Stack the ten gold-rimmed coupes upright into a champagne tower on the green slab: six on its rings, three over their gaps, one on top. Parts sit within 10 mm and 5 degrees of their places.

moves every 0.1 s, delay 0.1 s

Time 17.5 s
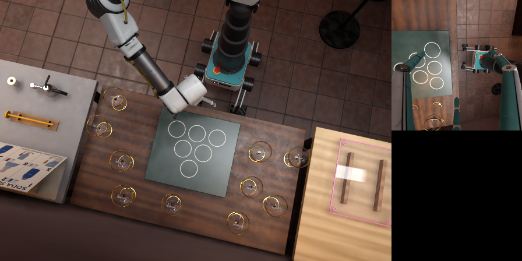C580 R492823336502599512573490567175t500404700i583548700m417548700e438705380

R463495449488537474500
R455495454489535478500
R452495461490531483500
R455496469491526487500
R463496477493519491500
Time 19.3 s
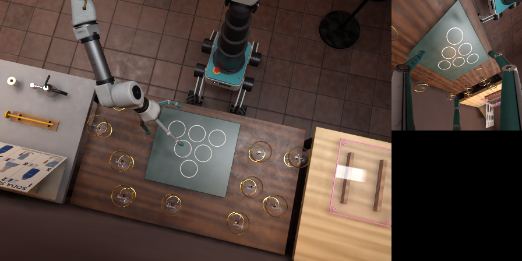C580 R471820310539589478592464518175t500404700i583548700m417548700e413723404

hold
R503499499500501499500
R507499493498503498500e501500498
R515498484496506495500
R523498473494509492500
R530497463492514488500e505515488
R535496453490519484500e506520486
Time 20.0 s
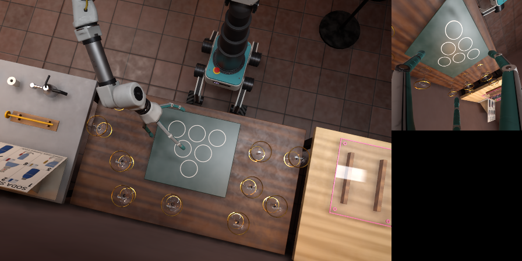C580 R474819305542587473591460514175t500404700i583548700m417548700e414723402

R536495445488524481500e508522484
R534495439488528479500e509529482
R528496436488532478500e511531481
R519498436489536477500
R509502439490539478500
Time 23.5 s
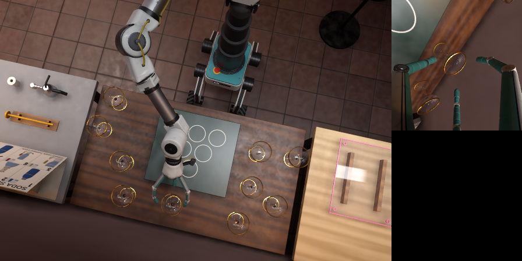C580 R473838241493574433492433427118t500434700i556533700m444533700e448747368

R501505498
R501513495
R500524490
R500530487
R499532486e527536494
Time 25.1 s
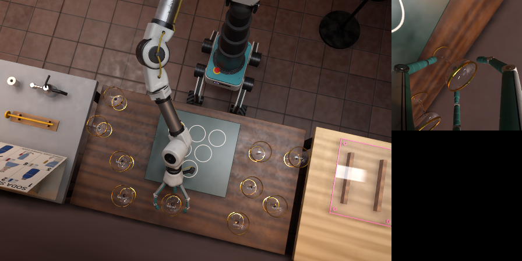C580 R472855234493574433492433427111t500439700i553531700m447531700e461763365

Rt500510500i494496500m507496500
Rt500510500i495497500
Rt500510499i495497499m505497499
Rt500510499i495497499
Rt500510499i494497499m505497499
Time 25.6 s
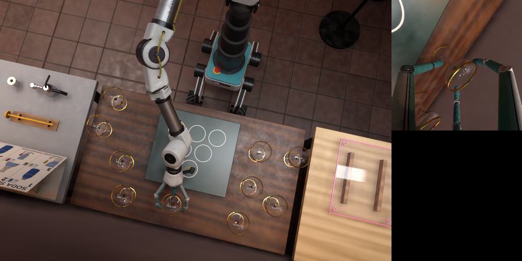C580 R472855233492574433492433427088t500454700i546526700m455526700e461763365

Ri492496499m507497499
Rt500506500i490496499m509496499
Rt500506500m510497499
Rt500506500i493499500m507499500
hold
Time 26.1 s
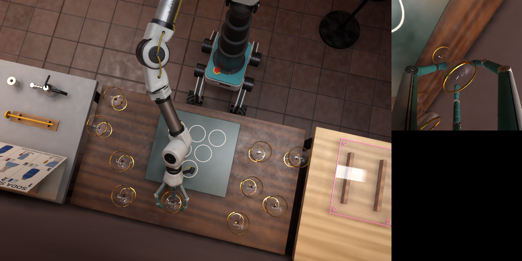C580 R472855233492574433492433427072t500467699i540523699m459523699e461762365

hold
R501492501
R502485502
R503473505
R505465512500499500500
R510462526501498500500e464469510
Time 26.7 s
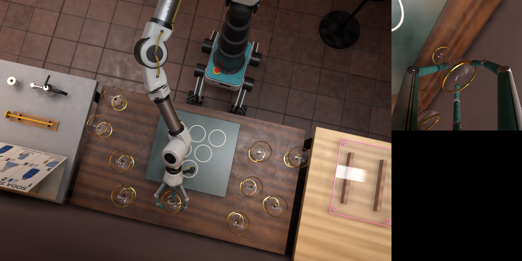C580 R472851234492574433492433427070t500468699i540523699m460523699e459760365

R515464540502497500500e458467515
R521474553503497500500e456472522
R524485560503496500500e460481523
R526495563503496500500e465490523
R527500562503496499500e470495522
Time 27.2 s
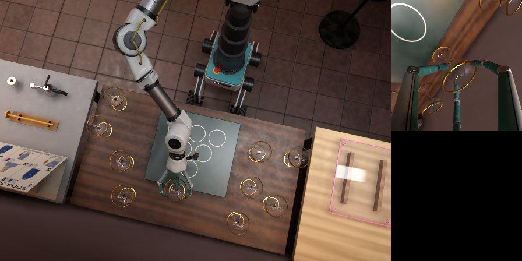C580 R478840249494575435494434425070t500468699i540523699m460523699e442749372

R525503557e476500519
R522504549502498500500e482503516
R518505537502498500500e489503510
R514506527e493504507
R509504516
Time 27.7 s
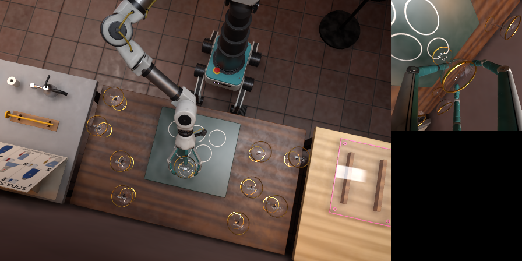C580 R487841271497577436497436423070t500468699i540523699m460523699e433748379

hold
hold
hold
hold
R501502496501500500500
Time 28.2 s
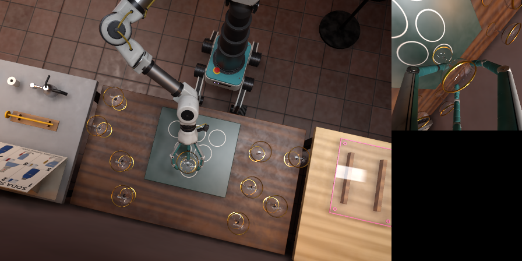C580 R489843275498578437497437422070t500468699i540523699m460523699e432749380

R501505492502500500500
R501509489503500500500
R502510489503500500500
R502509491503500500500
R501508494
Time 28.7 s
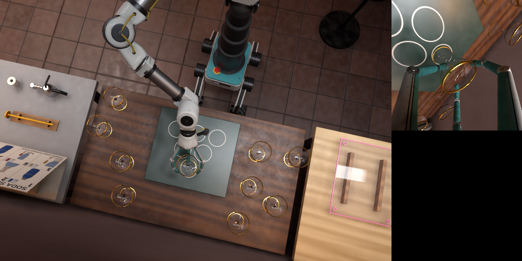C580 R489846271498580440497440420070t500468699i540523699m460523699e435750378

R501507497
R502506499
R501503500
hold
hold
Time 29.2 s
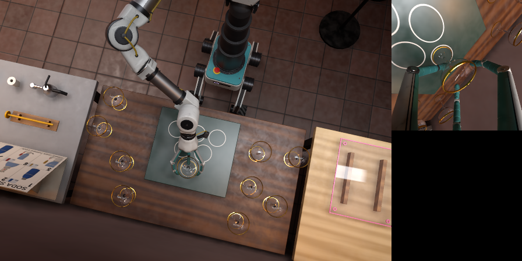C580 R489849270498581441497441420070t500468699i539523699m460524699e437751376

hold
hold
hold
R500500501
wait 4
Rt500492500i509505500m491505500
hold
Rt500492500i509505500m491505500
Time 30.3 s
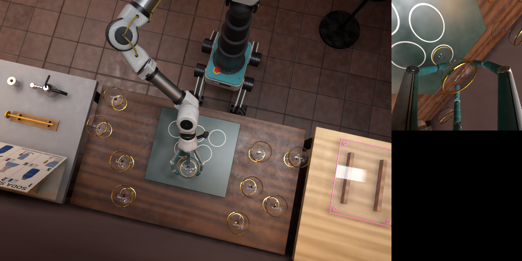C580 R488850270498581441497441419077t500465699i542526700m458526699e437751376

Rt500495500i509505500m491505500
Ri509504499m491504499
Ri508503500m492503500
Ri505502500m494502500
hold
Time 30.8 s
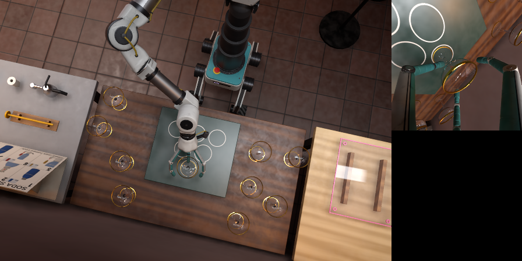C580 R488850270498581441497441419102t500458699i556533699m444533699e437751376

Rm499501500
hold
hold
hold
Ri501500500
R502498500
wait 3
R501493504
R501486507e494489503
R499477514
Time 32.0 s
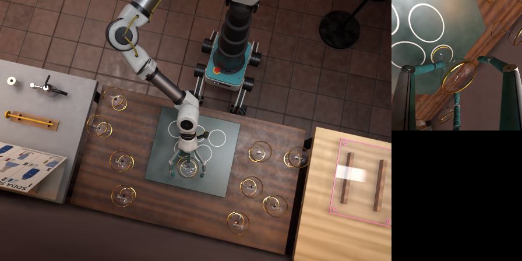C580 R489849270498581441497441419105t500458699i558533699m442534699e437751376

R495471522500501500500
R486468532500503501500
R476466540499505501500e466480531
R465468543498508500500e462482539
R457470541498509500500e462484543
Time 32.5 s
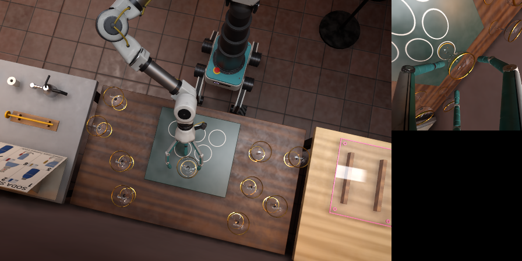C580 R484839279496580440495440420105t500458699i558533699m442534699e429744382

R449476535498511500500e465488544
R443481528498511501500e469491543
R439488520498512501500e475495538
R436493512498512501500e480498533
R435498504498513501500e484500528
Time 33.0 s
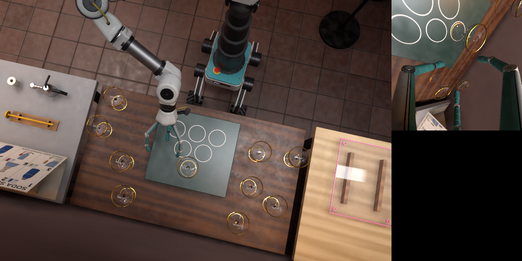C580 R463830292487578439484438423105t500458699i558533699m442534699e415739399

R434503497498512501500e488505523
R435508492498511501500e492505516
R438512488498510501500
R445514487498509501500
R453515487499507501500
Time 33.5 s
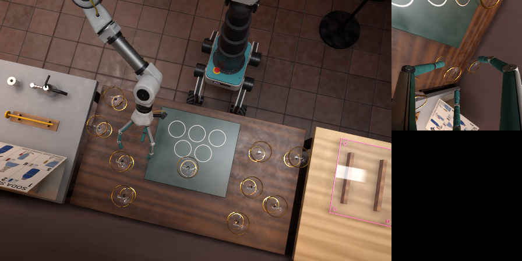C580 R435831291477576440473436429105t500458699i558533699m442534699e410740408

R464513489499505501500
R474511491
R485508494
hold
hold
